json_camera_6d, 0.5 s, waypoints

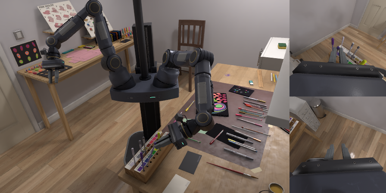R -518 -87 1164, 5 99 -11, -99 6 9, 24. L 54 207 881, -86 48 20, -9 -51 85, 8. Base. Camera 820, -10 -85 -51
{"right": {"position": [-0.518, -0.087, 1.164], "rotation": [-0.101, -0.103, -0.990, -0.994, 0.058, 0.095], "gripper": 0.024}, "left": {"position": [0.054, 0.207, 0.881], "rotation": [-0.508, -0.714, -0.481, -0.091, -0.511, 0.855], "gripper": 0.008}, "base": [0.000, 0.000, 0.000]}

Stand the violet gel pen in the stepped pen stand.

{"right": {"position": [-0.517, -0.087, 1.164], "rotation": [-0.100, -0.103, -0.990, -0.994, 0.058, 0.095], "gripper": 0.024}, "left": {"position": [0.047, 0.212, 0.882], "rotation": [-0.580, -0.670, -0.463, -0.098, -0.507, 0.856], "gripper": 0.000}, "base": [0.000, 0.000, 0.000]}
